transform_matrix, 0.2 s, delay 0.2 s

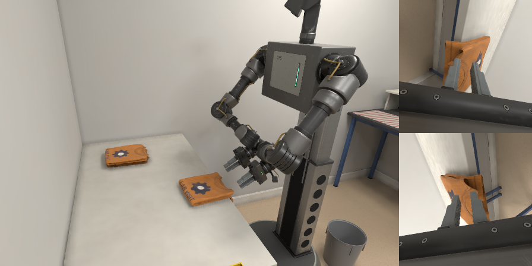R 353 -74 54, 87 0 -50, -50 0 -87, 20. L 353 78 54, 87 0 -50, 50 0 87, 20. Base. Camera 888 943 730, -32 -86 -39, -94 34 2
right matrix: -0.001 -0.499 0.867 0.353 -1.000 0.001 0.000 -0.074 -0.001 -0.867 -0.499 0.054; gripper: 0.020
left matrix: -0.002 0.501 0.865 0.353 1.000 0.000 0.003 0.078 0.001 0.865 -0.501 0.054; gripper: 0.020
base: 0.000 0.000 0.000

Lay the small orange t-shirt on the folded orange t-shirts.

right matrix: -0.001 -0.496 0.868 0.358 -1.000 0.002 0.000 -0.074 -0.002 -0.868 -0.496 0.053; gripper: 0.060
left matrix: -0.002 0.500 0.866 0.357 1.000 -0.001 0.003 0.077 0.002 0.866 -0.500 0.053; gripper: 0.060
